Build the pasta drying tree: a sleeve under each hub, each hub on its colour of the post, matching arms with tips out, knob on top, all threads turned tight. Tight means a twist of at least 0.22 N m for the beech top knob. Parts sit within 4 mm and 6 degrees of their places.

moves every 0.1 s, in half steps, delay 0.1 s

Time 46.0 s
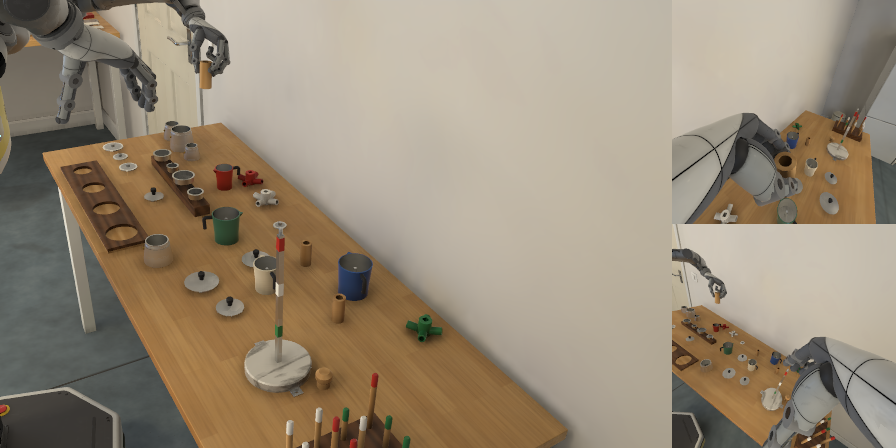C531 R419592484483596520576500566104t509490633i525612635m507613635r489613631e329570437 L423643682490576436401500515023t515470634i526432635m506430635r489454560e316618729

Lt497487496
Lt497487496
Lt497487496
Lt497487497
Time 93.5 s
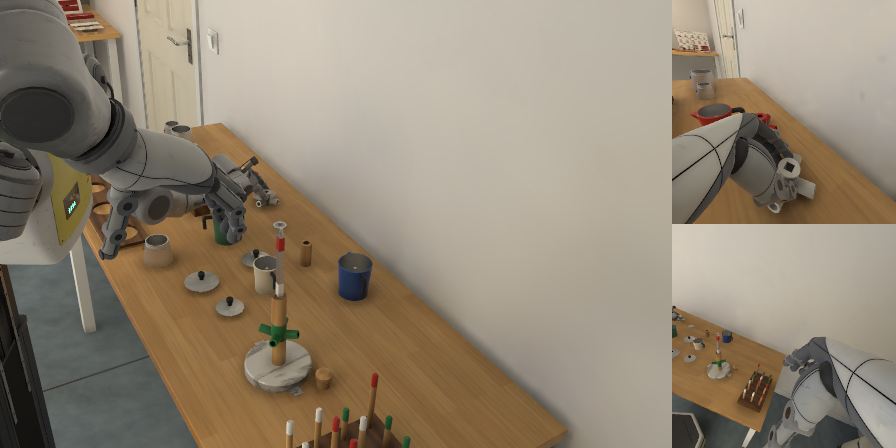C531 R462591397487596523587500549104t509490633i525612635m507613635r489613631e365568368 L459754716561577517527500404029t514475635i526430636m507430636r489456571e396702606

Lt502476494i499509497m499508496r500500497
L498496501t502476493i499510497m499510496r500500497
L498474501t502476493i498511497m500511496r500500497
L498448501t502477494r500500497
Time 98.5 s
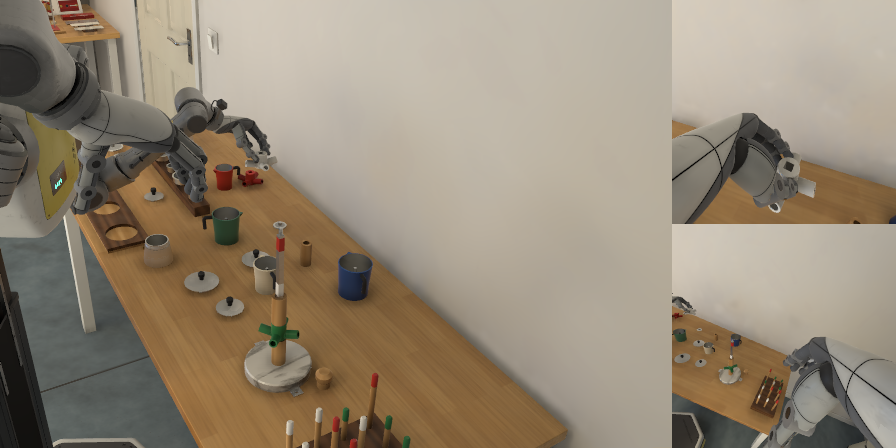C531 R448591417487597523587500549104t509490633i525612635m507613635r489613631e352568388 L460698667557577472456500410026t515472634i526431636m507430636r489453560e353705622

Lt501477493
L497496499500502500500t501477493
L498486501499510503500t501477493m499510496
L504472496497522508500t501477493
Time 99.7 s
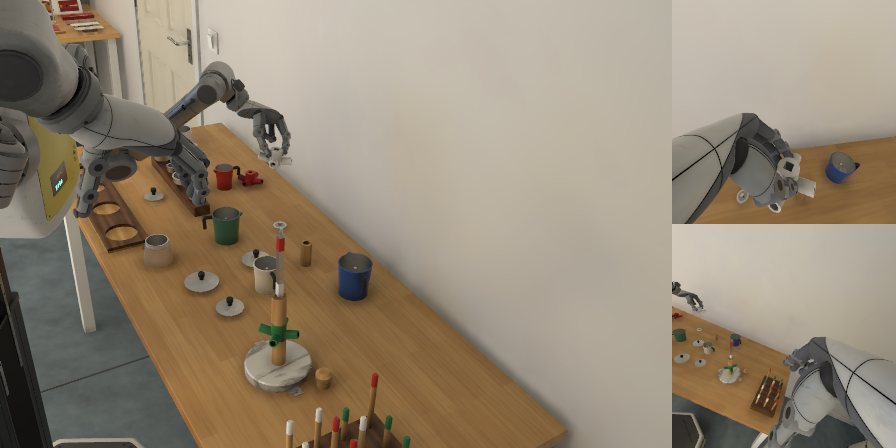C531 R449591416487596523587500549104t509490633i525612635m507613635r489613631e352568388 L474683642527581448419490442026t515472634i526431636m507430636r489453560e369693644

L539472395496530500500t501477493
L537472394496528500500t501477493
L534472394497526499500t501477493e575496480
L531472393497524499500t501477493
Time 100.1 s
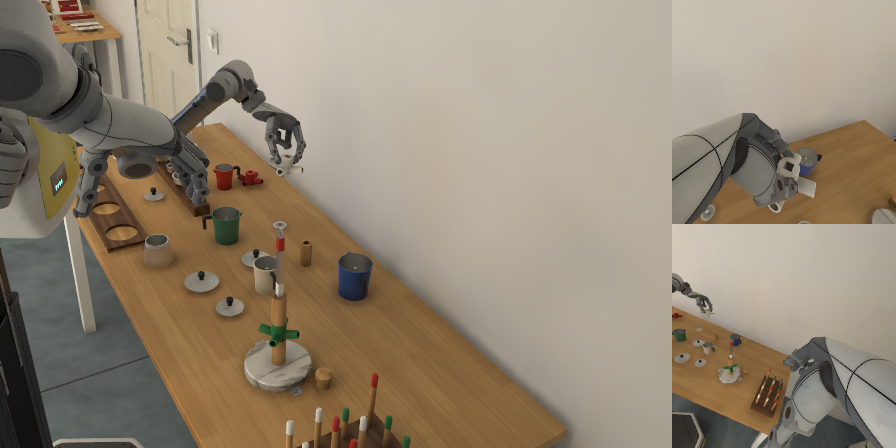C531 R449591416487597523587500549104t509490633i525612635m507613635r489613631e352568388 L482677621515580442409488460026t515472634i526431636m507430636r489453560e383691644

L528470392496524497500t501477493i498512496
L524470392496524497500t501477493
L520470394496524497500t501477493
L516470394496522497500t501477493
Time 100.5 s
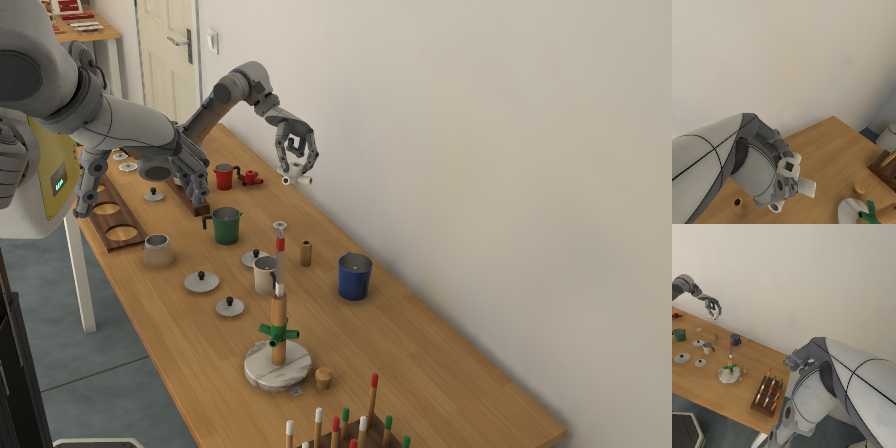C531 R449591416487597523587500549104t509490633i525612635m507613635r489613631e352568388 L488672598505580440404488476026t515472634i527431635m507430636r489453560e398690639

L511470392496522497500t501477493
L506468392496522496500t501477493e563494451
L502466392496522496500t501477493e558496446
L497466392496522496500t501477493
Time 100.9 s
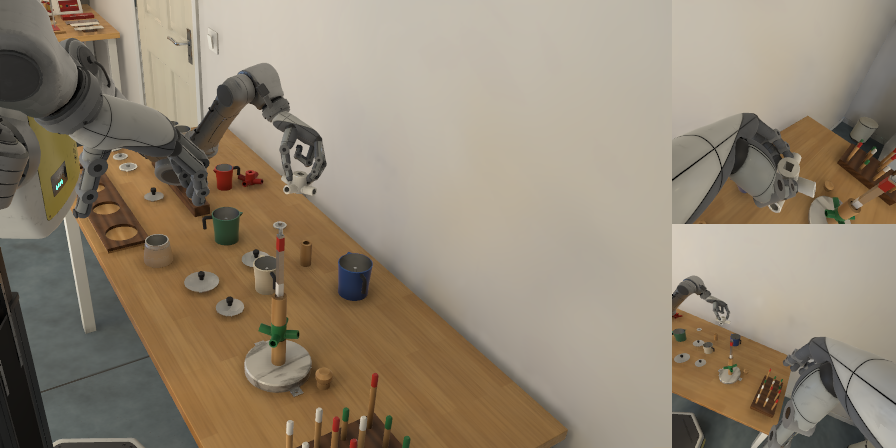C531 R449591416487597523587500549104t509490633i525612635m507613635r489613631e352568388 L491666576497578438401490492026t515472634i527431635m507430636r489453560e411688631

L489466394495522494500t501477493
L484466396496522493500t501477493
L478470403496522491500t501477493
L476478416496522491500t501477493
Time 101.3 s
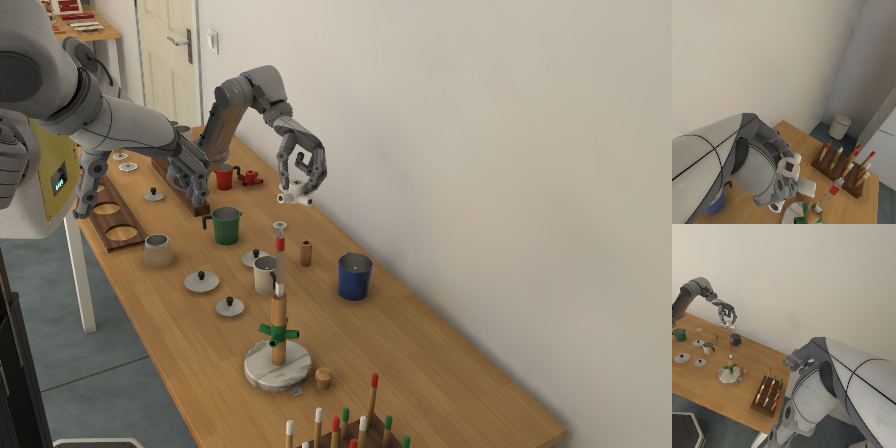C531 R449591416487596523587500549104t509490633i525612635m507613635r489613631e351568388 L490659553490577438401493508026t515472634i527431635m507430636r489453560e422686621

L478490439496518493500t501477493
L483498462497514495500t501477493
L489502483t501477493
Lt501477493
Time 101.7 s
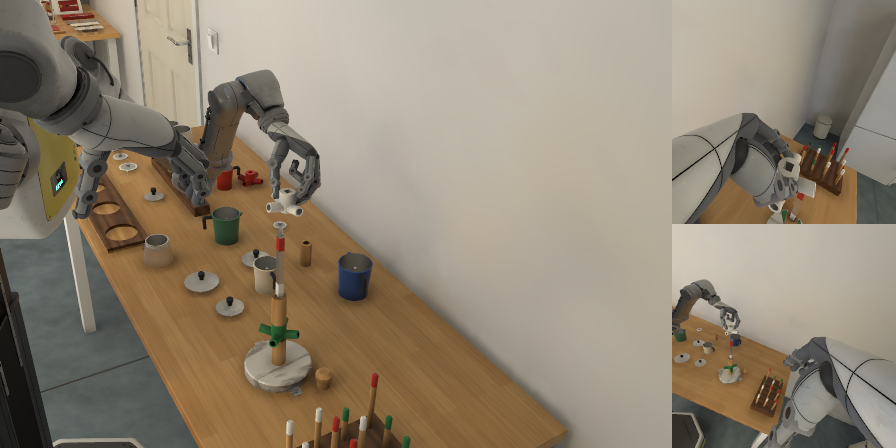C531 R449591416487596523587500549104t509490633i525612635m507613635r489613631e351568388 L486657539485577438402499521026t515472634i527431635m507430636r489453560e426686615

Lt501477493
Lt501477493
Lt501477493
Lt501477493
Lt501477493
Lt501477493
Lt501477493
Lt501477493
L497498504t501477493
L496498504t501477493
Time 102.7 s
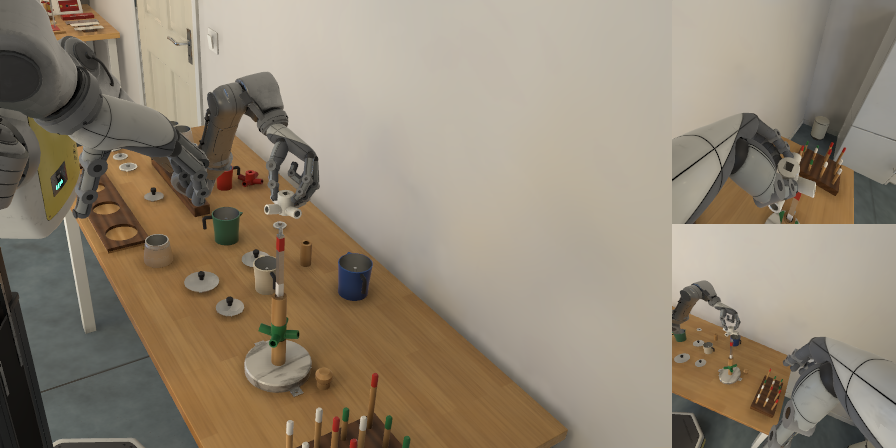C531 R449591416487596523587500549104t509490633i525612635m507613635r489613631e351568388 L486657538485577438402499522026t515472634i527431635m507430636r489453560e426686614

Lt501477493
Lt501477493
Lt501477493
Lt501477493
L497500495501502497500t501477493
L493506477503506496500t501477493
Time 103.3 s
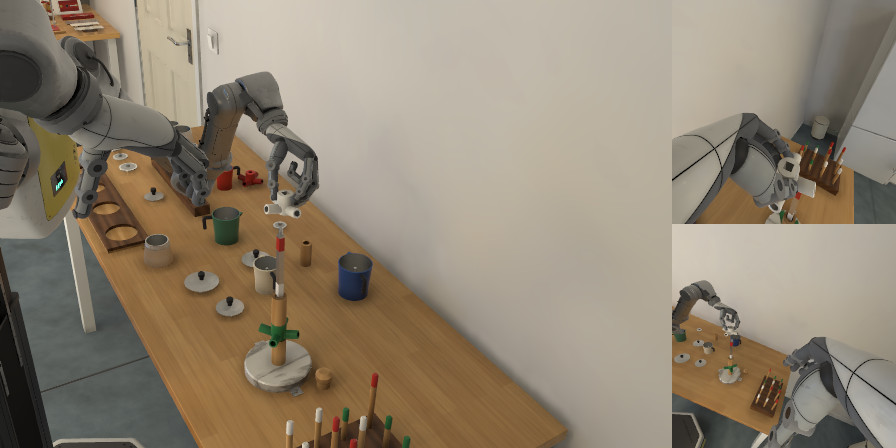C531 R449591416487596523587500549104t509490633i525612635m507613635r489613631e351568388 L486657538485577438402499522026t515472634i527431635m507430636r489453560e426686615

L488514463505508497500t501477493
L487522462507508496500t501477493
L491528473505506497500t501477493
L494532487t501477493
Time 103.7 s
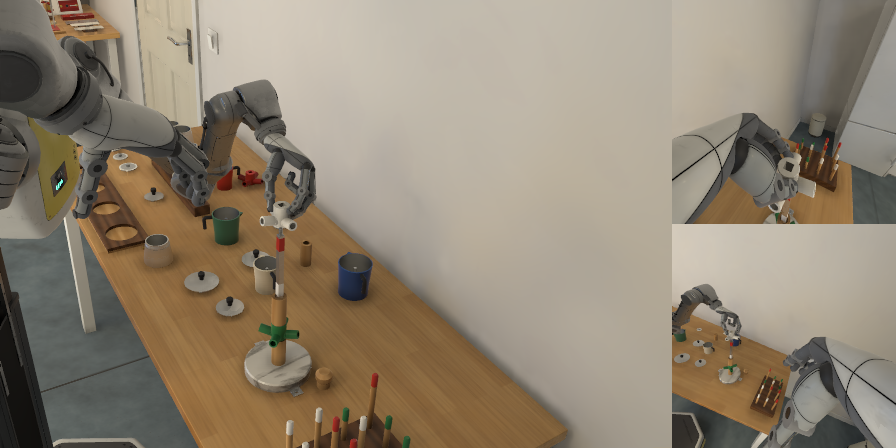C531 R449591416487596523587500549104t509490633i525612635m507613635r489613631e351568388 L484661531484580442404500527026t515472634i527431635m507430636r489453560e426687612

L496532500t501477493
L497528504t501477493
L497518504t501477493
Lt501477493
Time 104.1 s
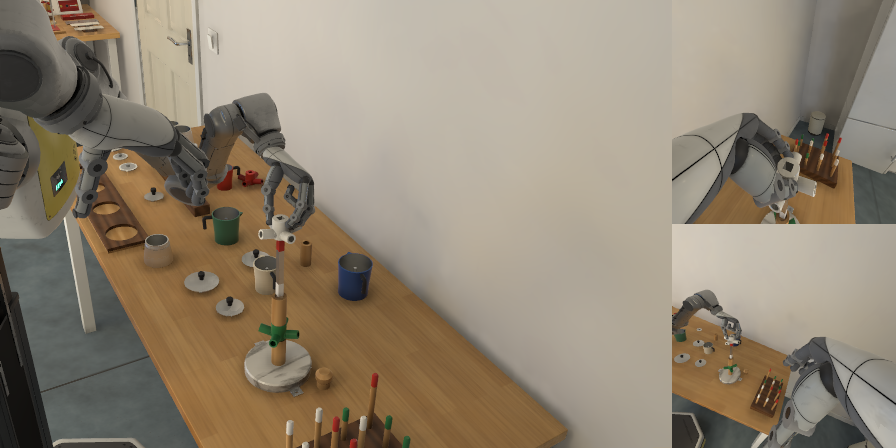C531 R449591416487596523587500549104t509490633i525612635m507613635r489613631e351568388 L484667530484580442404500528026t515472634i527431635m507430636r489453560e423690611

Lt501477493
Lt501477493i497512497
L497498504t501477493
L497510504t501477493e495508494
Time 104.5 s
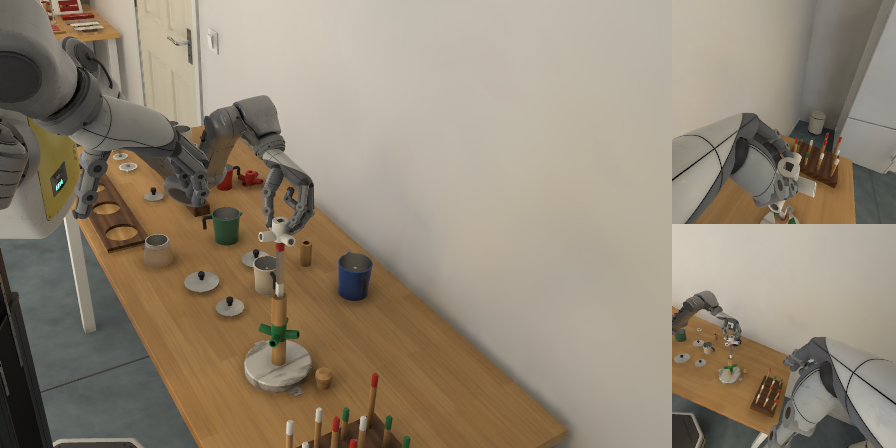C531 R449591416487596523587500549104t509490633i525612635m507613635r489613631e351568388 L484668530484580442404500528026t515472634i526431636m507430636r489453560e422690611

L497536504t501477493i498512496e478518496
L497562504t501477493e462526499
L497580504t501477493e449530501
L497592504t501477493
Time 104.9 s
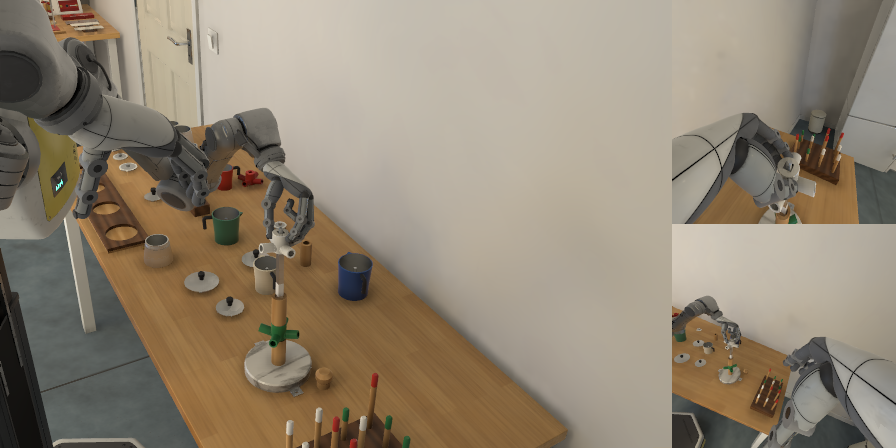C531 R449591416487596523587500549104t509490633i525612635m507613635r489613631e351568388 L484677530483580442404500528026t515472634i526430636m507430636r489453560e418694611

L497596504t501477493
L497592504t501477493
L497580504t501477493
L497562504t501477493
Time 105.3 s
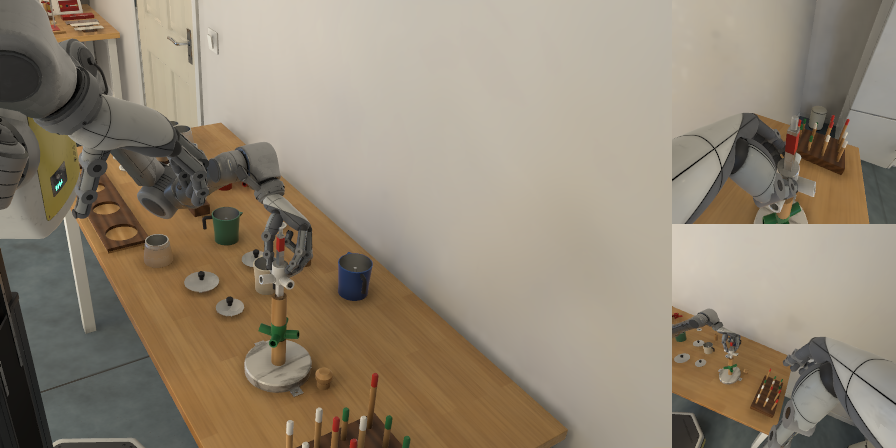C531 R449591416487596523587500549104t509490633i525612635m507613635r489613631e351568388 L484696530483580442404500528026t515472634i526430636m507430636r489453560e406700611

L499540503t501477493
L499522503t501477493
Lt501477493
Lt501477493
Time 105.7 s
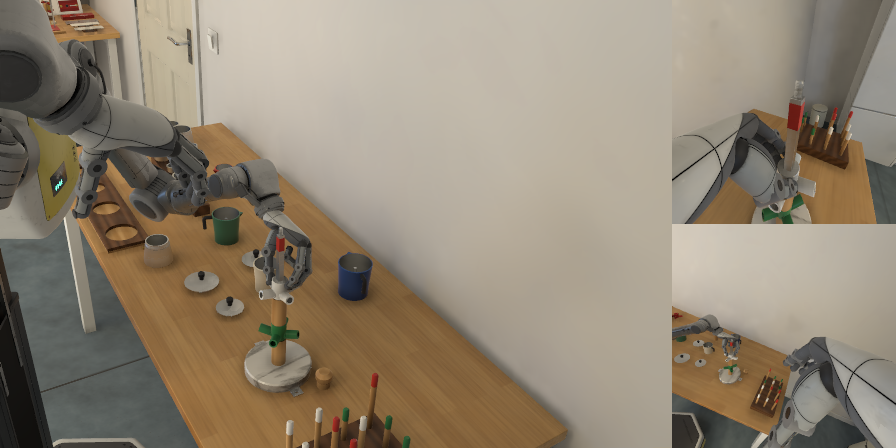C531 R449591416487596523587500549104t509490633i525612635m507613635r489613631e352568388 L484704530483580442404500528026t515472634i526430636m507430636r489453560e401702611

Lt501477493
Lt501477493
Lt500487497i499507498m500505498
Lt500499500i500501500m500501500
Lt500501500i500499500m500499500
hold
L496500502t500500499i500499500m500499500
Li500499500m500499500
Lt499504500i500495500m500495500
Lt499507500i499491499m500490499r500502505
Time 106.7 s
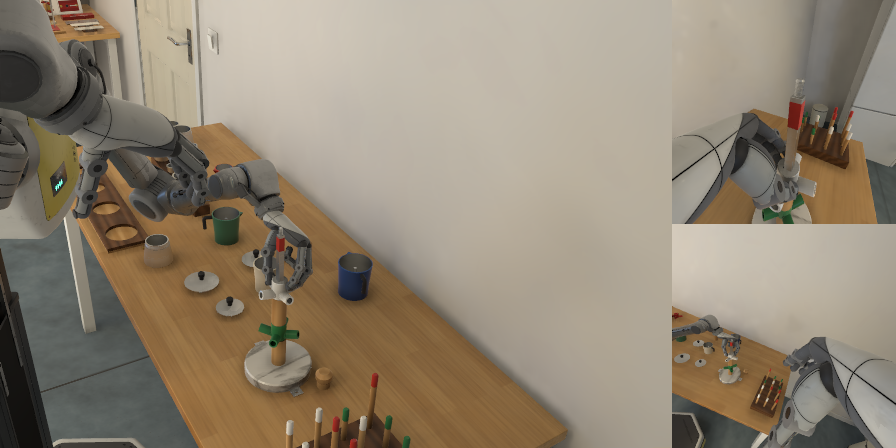C531 R449591416487596523587500549104t509490633i525612635m507613635r489613631e352568388 L484704530484580442404500528030t514474634i526428636m507428636r489453560e401702611

Lt499509500i500490499m499487499
Lt499509500i500490500m500489500r500501506
Li500493500r500501506
Lt500502500r500501505
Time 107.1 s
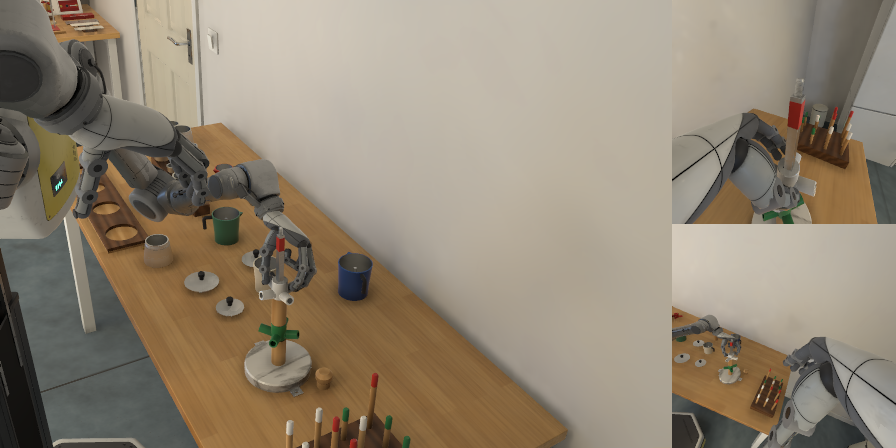C531 R449591416487596523587500549104t509490633i525612635m507613635r489613631e352568388 L484704530484580442404500528051t513483634i526417635m507415635r489455565e401702611

Lr500501504
hold
L501492511
L506480530
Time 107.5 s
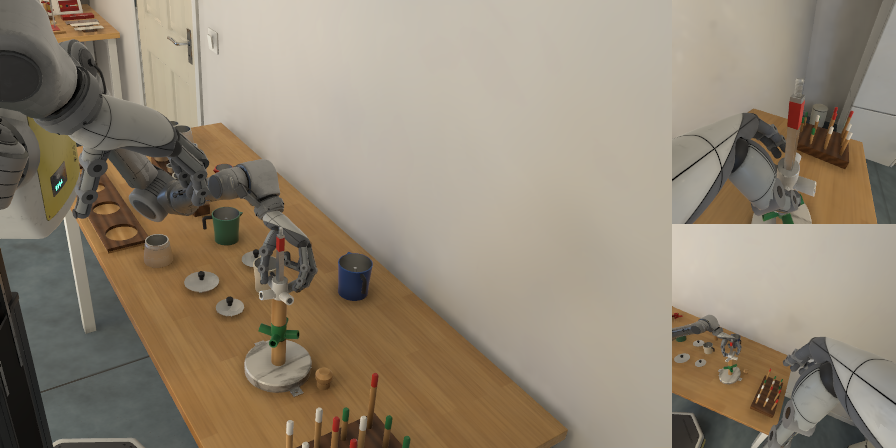C531 R449591416487596523587500549104t509490633i525612635m507613635r489613631e352568388 L484704530483580442404500528057t513486634i526413635m507413635r489457571e401702611

L513470554500502500500
L518466576501502497500
L519480591500504496500
L515514597500504496500
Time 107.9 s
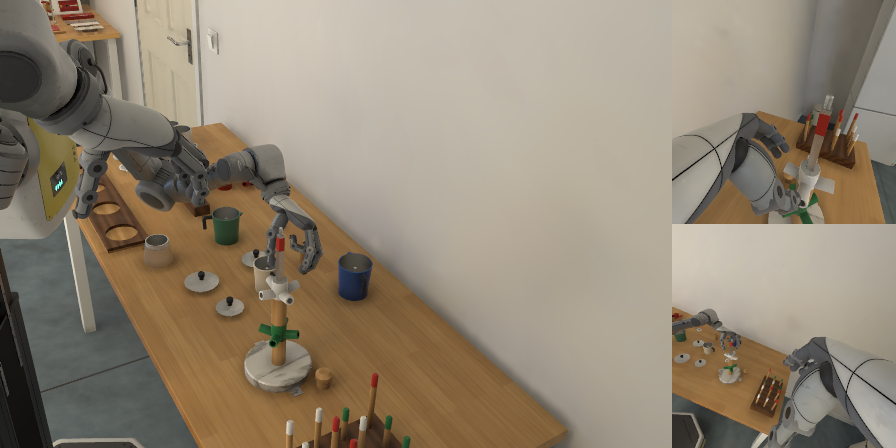C531 R449591416487596523587500549104t509490633i525612635m507613635r489613631e352568388 L487698542484580443404501529056t513485634i526413635m507413635r489457571e403699618

L512544599500504496500
L510554600e462490548
L509554603499502498500
L511550602499500498500
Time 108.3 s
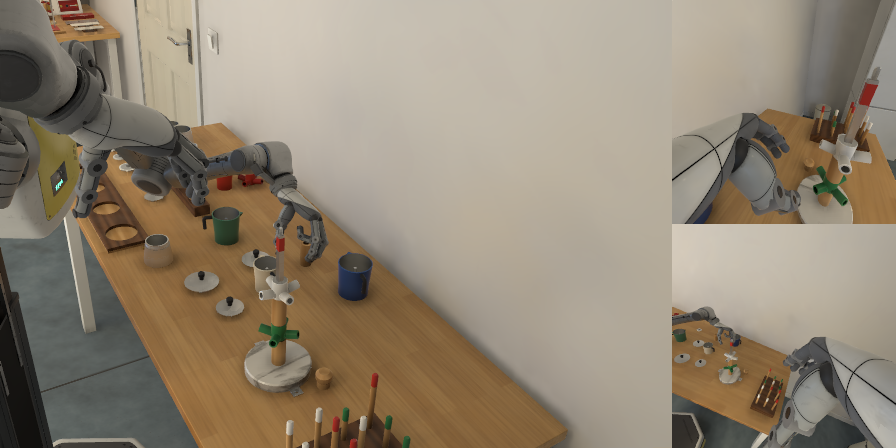C531 R449591416487596523587500549104t509490633i525612635m507613635r489613631e351568388 L490707562484581443405504531057t513485634i526413635m507413635r489457571e397695631

L512548604
L511546606
L509544607
L511540606
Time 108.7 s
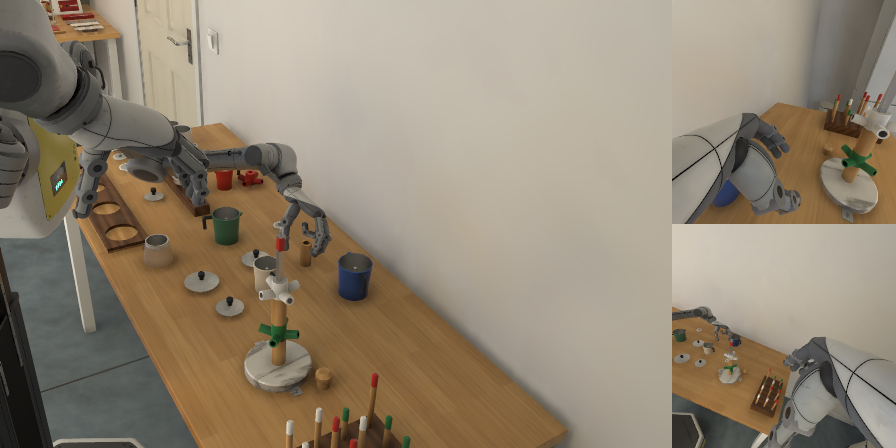C531 R449591416487596523587500549104t509490633i525612635m507613635r489613631e352568388 L492717583485580442405505531057t513485634i526413635m507413635r489457571e392692640

L511538606498498501500
L512536608e505482520
L512534608
L513532610500498500500
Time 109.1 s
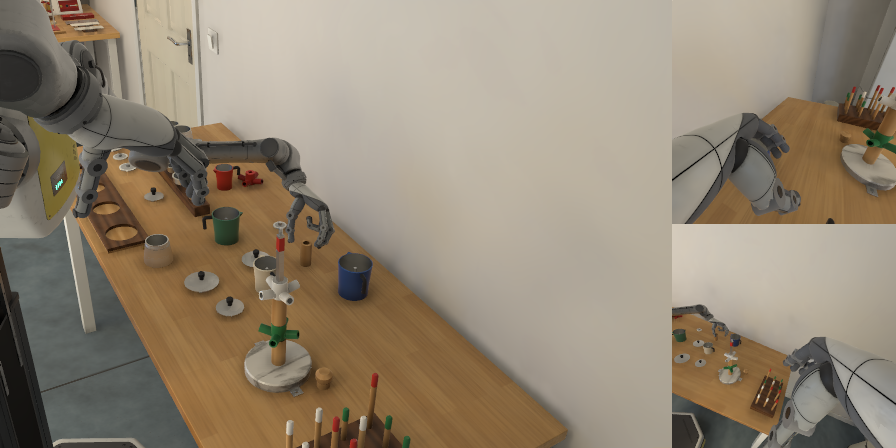C531 R449591416487596523587500549104t509490633i525612635m507613635r489613631e352568388 L495725606485579441405505531057t513485634i526413635m507413635r489457571e391687646

L513530610498496501500
L512530608499496503500
L513528606499494503500
L510528596498494505500
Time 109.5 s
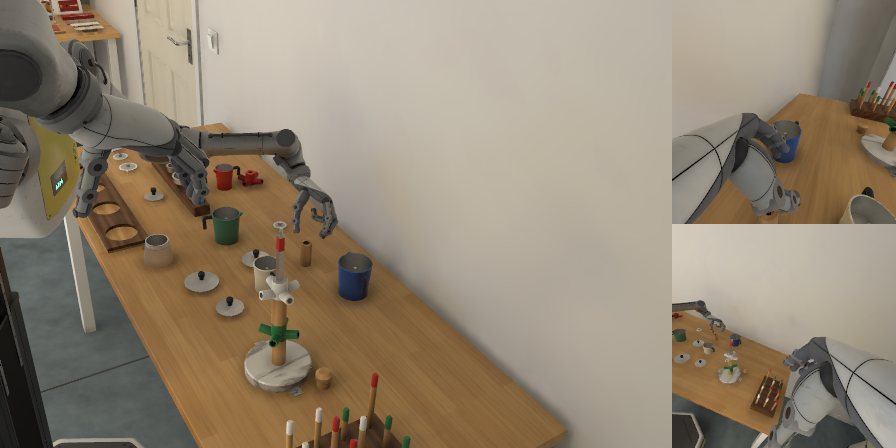C531 R449591416487596523587500549104t509490633i525612635m507613635r489613631e351568388 L497732628485578440404504528057t513485634i526413635m507413635r489457571e396682649

L506526575498494505500
L504524547498494505500
L500518522500494504500
L499508507
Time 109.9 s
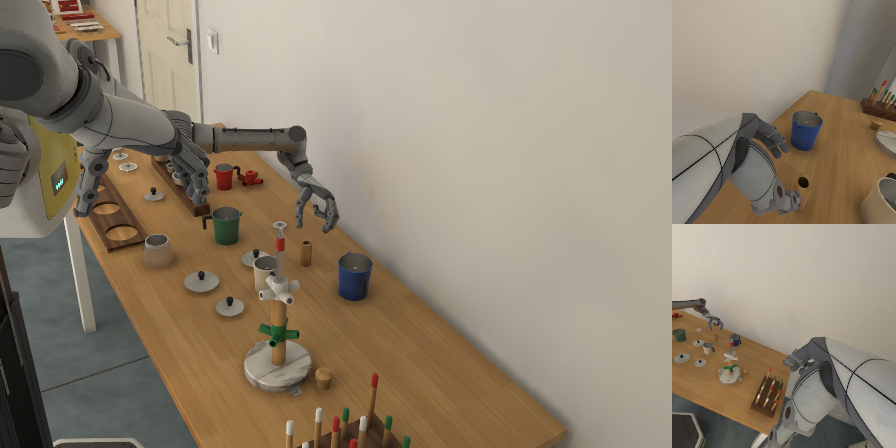C531 R449591416487597523587500549104t509490633i525612635m507613635r489613631e351568388 L499737642485576437403501524057t513485634i526413635m507413635r489457571e404678649

hold
hold
hold
hold
hold
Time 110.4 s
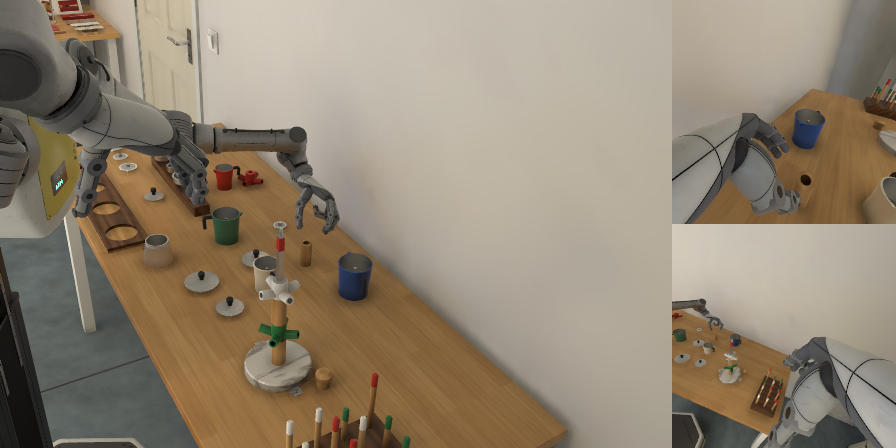C531 R449591416487596523587500549104t509490633i525612635m507613635r489613631e351568388 L499738642485577437403500523057t513485634i526413635m507413635r489457571e405678649

hold
L496498497
hold
L499498498
hold
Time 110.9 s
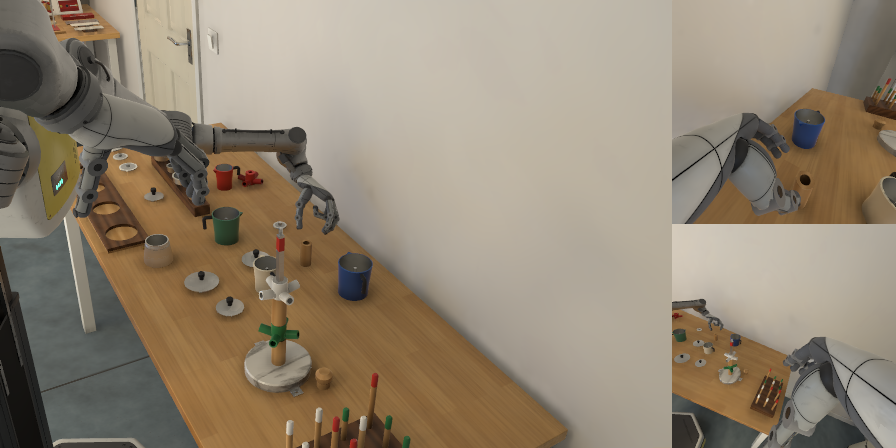C531 R449591416487596523587500549104t509490633i525612635m507613635r489613631e351568388 L499738642485577437403500523057t513485634i526413635m507413635r489457571e404678649

hold
L489516487t500498500i500501500m500502500
L483534475t501495500i500505500m500505500
L480544470m500505500
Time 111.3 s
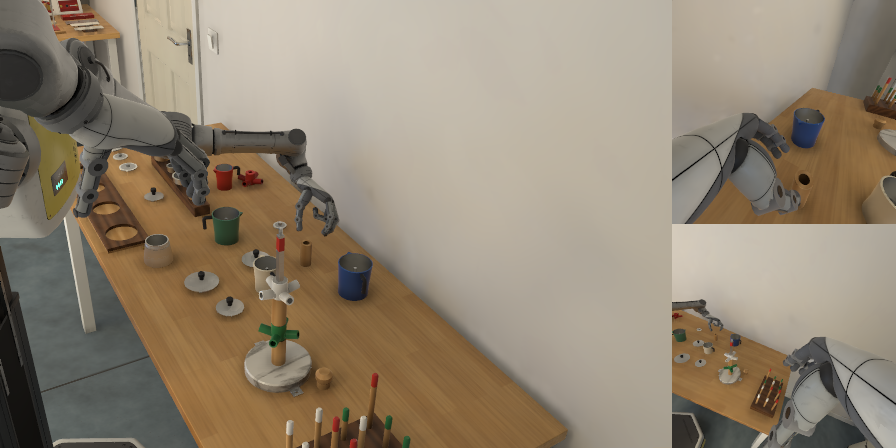C531 R449591416487596523587500549104t509490633i525612635m507613635r489613631e351568388 L498740640485577437403500523055t513485634i526414635m507414635r489457571e404678649

L487538473t501496500i500505500m500505500
L490534476t501496500i500504500m500505500
L493528481i500504500m500505500
L495516489t501497500i500504500m500505500
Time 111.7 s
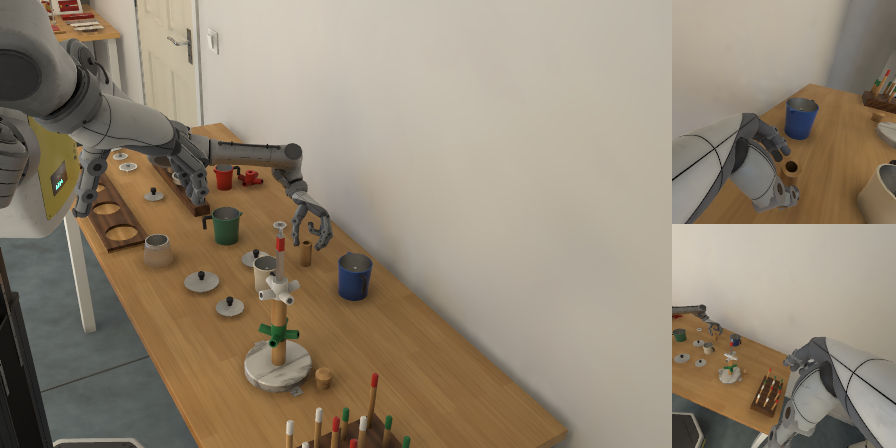C531 R449591416487596523587500549104t509490633i525612635m507613635r489613631e351568388 L496748635485577437403500523042t514479634i526420635m507421635r489457571e402683645

L497506495t501496500i500504500m500505500
L499500498i500504500m500505500
L497500499t501496500i500504500m500505500
Lt501496500i500504500m500505500
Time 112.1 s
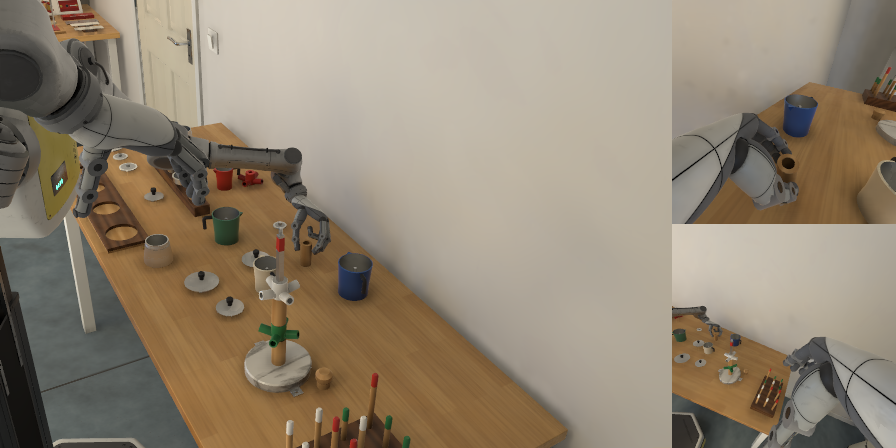C531 R449591416487596523587500549104t509490633i525612635m507613635r489613631e351568388 L496750633485577437403500523033t514475634i525425635m507427635r489457571e402684644

Li500504500m500505500
Lt500501500i500504500m500500499
Li500504500m500500499
L498494501i500504500
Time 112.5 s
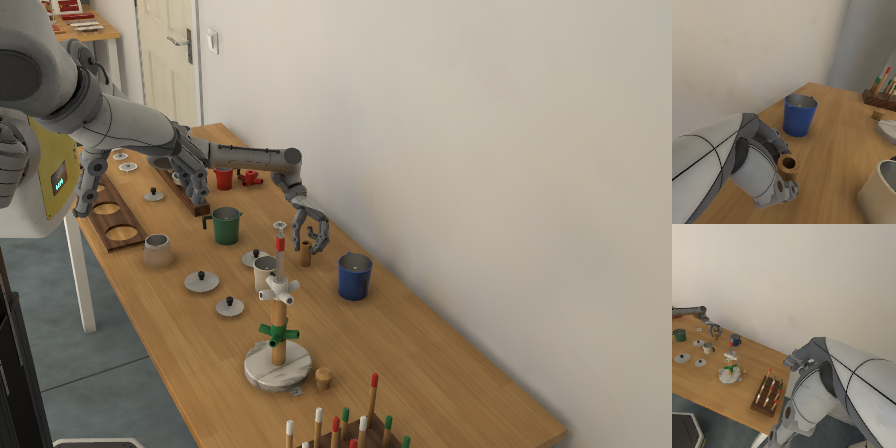C531 R449591416487596523587500549104t509490633i525612635m507613635r489613631e351568388 L496750633485577437403500523029t514475634i526430635m507429635r489457571e402684644

L498472501i500504500
L499446498i500505500
L496422484498502501500t501494499i500501499m500502499
L496410466498504501500t501487498i499502499m499504499r500500497
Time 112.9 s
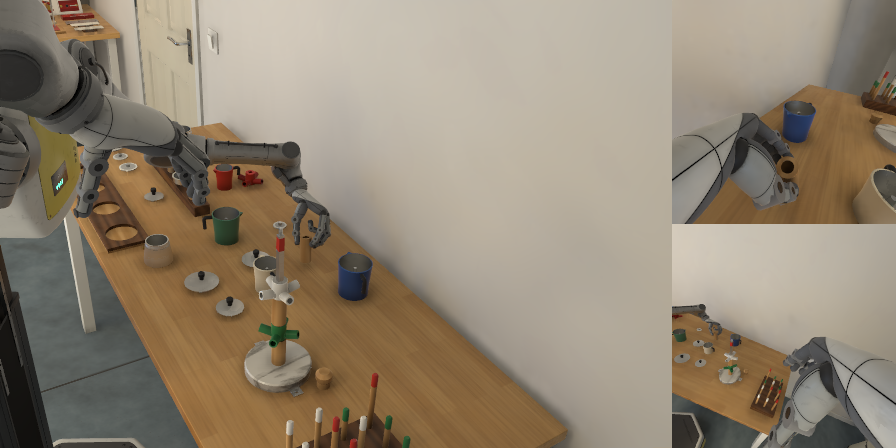C531 R449591416487596523587500549104t509490633i525612635m507613635r489613631e351568388 L496743633485577438403500523028t514476634i526434636m507429635r489457571e400683646

L496410439497506504500t502483496i499505498m499506498
L495418420497508504500t501487497i499507498r500500497
L494422409496508502500t501487497i499510497m500507498r500500497
L494424409498506501500t500488497r500500497
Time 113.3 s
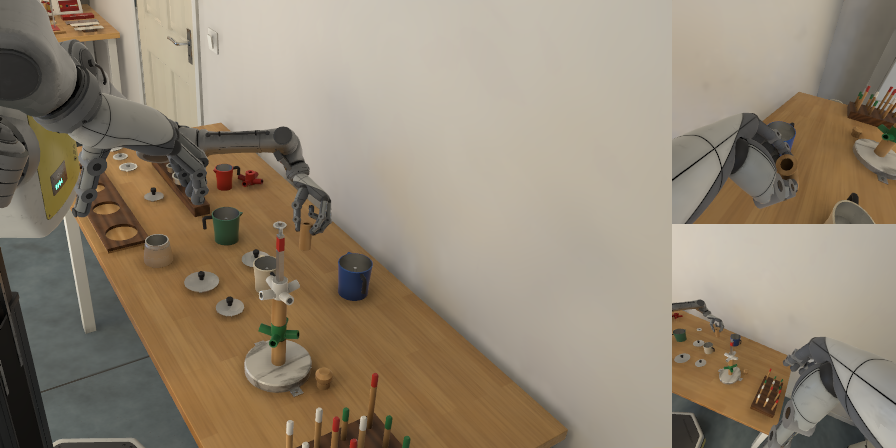C531 R449591416487596523587500549104t509490633i525612635m507613635r489613631e351568388 L495725620481576438404499528024t515471634i526432636m506431635r489457568e394682650

L493424410498504501500t500488497m500506498r500500497
L493422410497504499500t500487497r500499497
L491422411497506499500t500487497r500499497
L491422411t500487497r500499497
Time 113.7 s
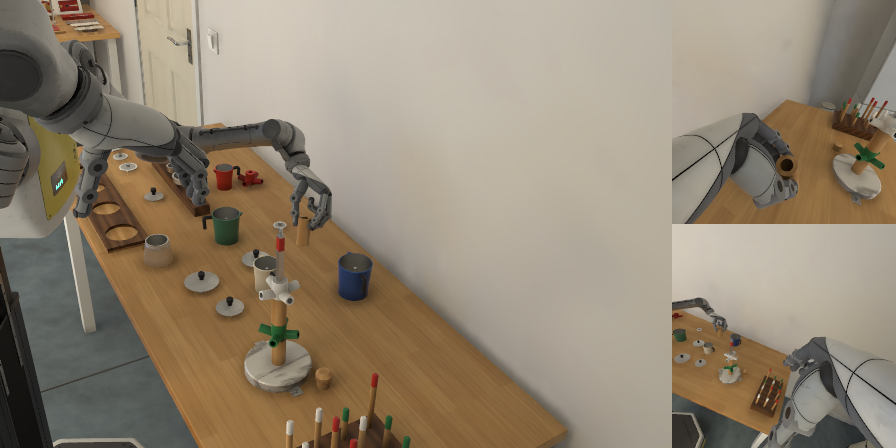C531 R449591416487596523587500549104t509490633i525612635m507613635r489613631e352568388 L494710601479576438405499531024t515472634i526433635m507432635r489456564e394683650

L492422412498504501500t500487497
L494420411498506501500t500487497r500499498
L493420414t500487497r500498499
L491418415497504499500t500487497
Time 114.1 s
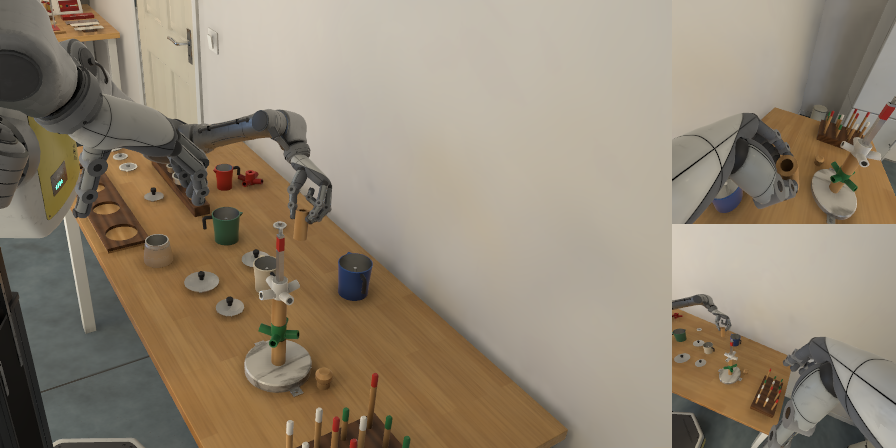C531 R449591416487596523587500549104t509490633i525612635m507613635r489613631e352568388 L493694582477576439406498534024t515472634i526433635m507432635r489455561e399682648

L489418416497504499500t500487497
L489418416498506501500t500487497
L489416416500506500500t500487497
L487416417500506500500t500487497
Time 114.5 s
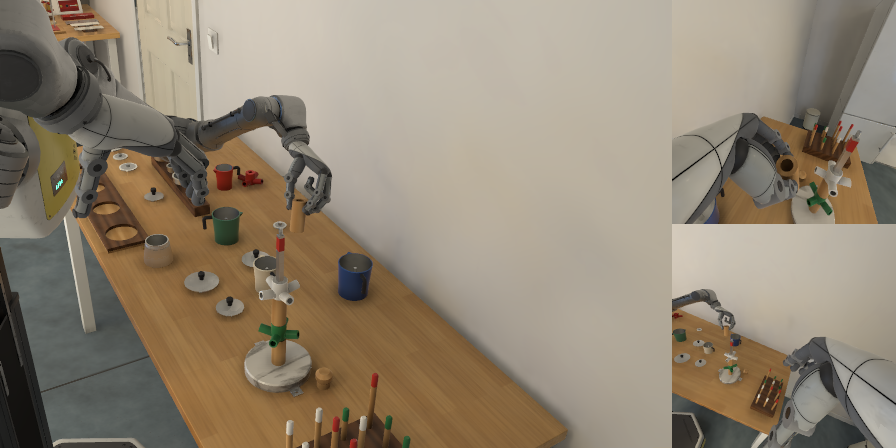C531 R449591416487596523587500549104t509490633i525612635m507613635r489613631e351568388 L492677565475575439407498537024t515472634i526433635m507432635r489453561e410680644

L488416419499506498500t500487497
L486416420499506498500t500487497
L486420427499506498500t500487497
L485432434499508498500t500487497
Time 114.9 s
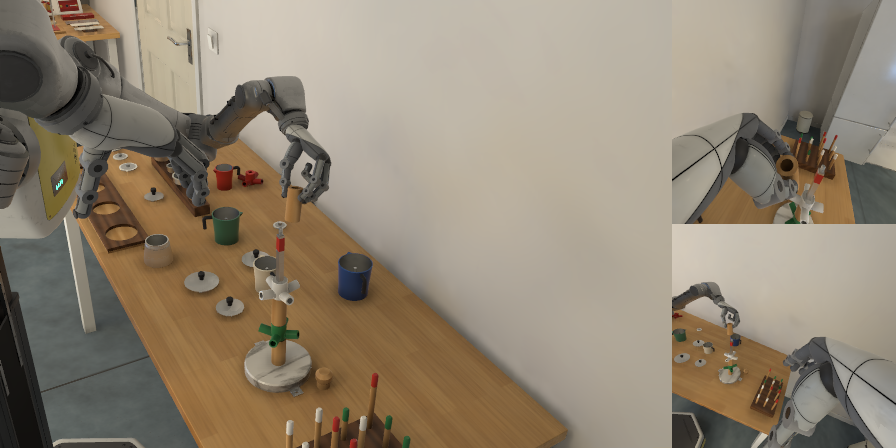C531 R449591416487596523587500549104t509490633i525612635m507613635r489613631e351568388 L490660547473576441409499541024t515472634i526433635m507432635r489453561e424674637

L487454451501508497500t500487497
L489474465501506497500t500487497
L493488486499504498500t499491498i498506498m500503498
Lt499491498
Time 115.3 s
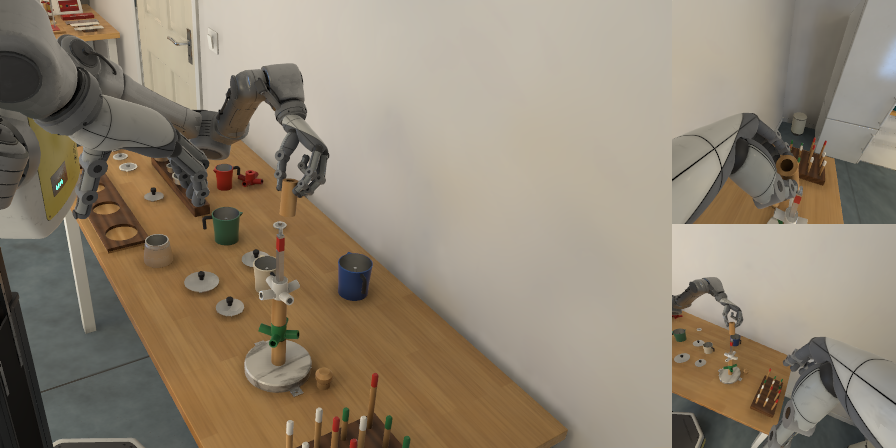C531 R449591416487596523587500549104t509490633i525612635m507613635r489613631e351568388 L488652537471577443411500545024t515472634i526433635m507432635r489453561e433669632

Lt499491498
Lt499491498m500503499
Lt499491498
Lt499491498
Lt499491498
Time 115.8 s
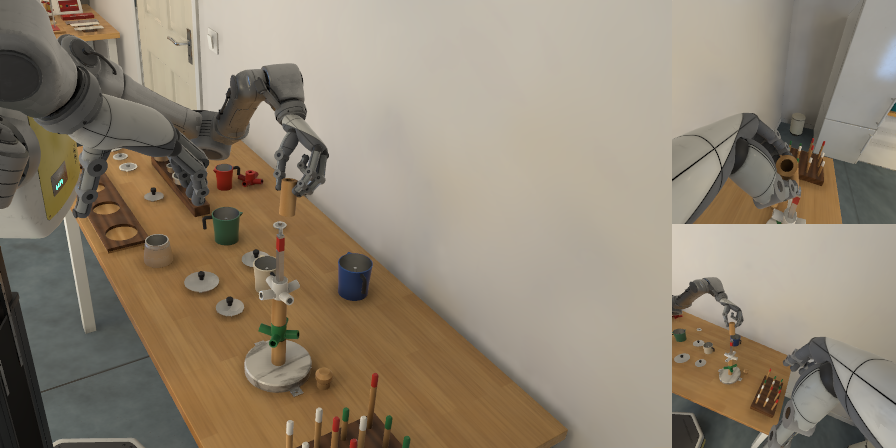C531 R449591416487596523587500549104t509490633i525612635m507613635r489613631e351568388 L488652537471576442411500545024t515473634i525433635m507432634r489453561e433669631

Lt499491498
Lt499491498
Lt499491498
Lt499491498
L497498504t498491498
Lt498491498
Lt498491498
L497500504t498491498
Lt498491498
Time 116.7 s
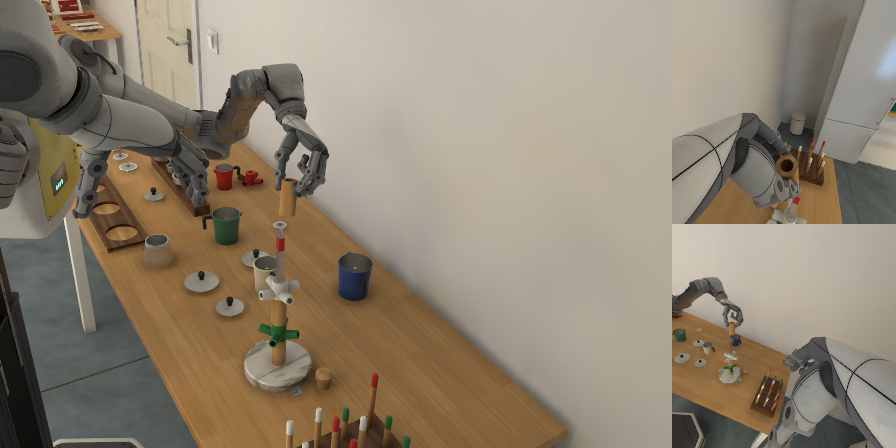C531 R449591416487596523587500549104t509490633i525612635m507613635r489613631e351568388 L488652538471576442411500545025t515473634i525433635m507432634r489453561e433669631

L495500498504500498500t498491498
L491500487512500496500t498491498
L487502478518500496500t498491498
L484504472521500494500t498491498
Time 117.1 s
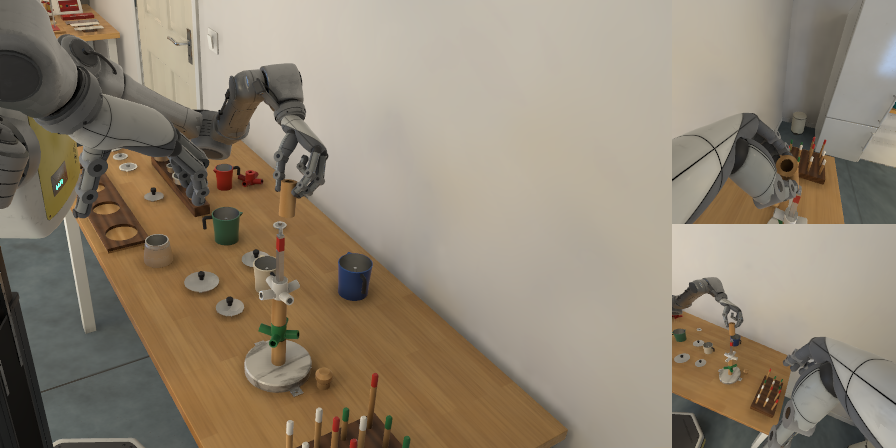C531 R449591416487596523587500549104t509490633i525612635m507613635r489613631e351568388 L487653537472579445411500545025t515473634i525433635m507432634r489453561e434668631

L484508472521502494500t498491498e529484472
L484512472521502494500t497491498
L487520479516500496500t497490498i499507498
L493532490508500498500t497490498
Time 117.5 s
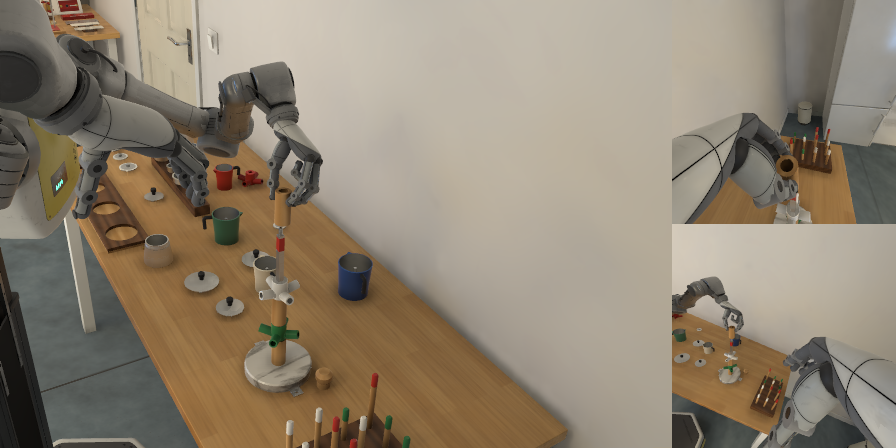C531 R449591416487596523587500549104t509490633i525612635m507613635r489613631e351568388 L485655531475587458411496546025t515473634i525433635m507432634r489453561e440665626

L496536500t497490498
L497532504t497490498
L497522504t497490498
Lt497490497
